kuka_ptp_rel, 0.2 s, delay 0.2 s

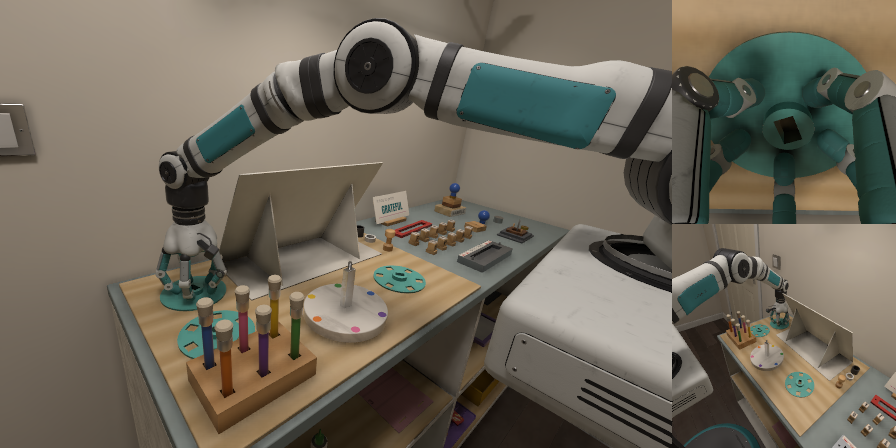R joints -19 71 50 0 58 -15, 733 238 28, 0 0 -100, 83 56 0, 54, tips 0 -35 147, 33 -11 147, 20 28 146, -20 28 147, -33 -11 147. Torso joints 779. Base. Camera 111 480 420, 64 -69 -35, -71 -70 8

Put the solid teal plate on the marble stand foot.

GRIP(42.6)
SET_thumb({thumb_x 0.0, thumb_y 3.0, thumb_z 0.0})
SET_index({index_x -3.0, index_y 1.0, index_z 0.0})
SET_middle({middle_x -2.0, middle_y -3.0, middle_z 0.0})
SET_ring({ring_x 2.0, ring_y -3.0, ring_z 0.0})
SET_little({little_x 3.0, little_y 1.0, little_z 0.0})
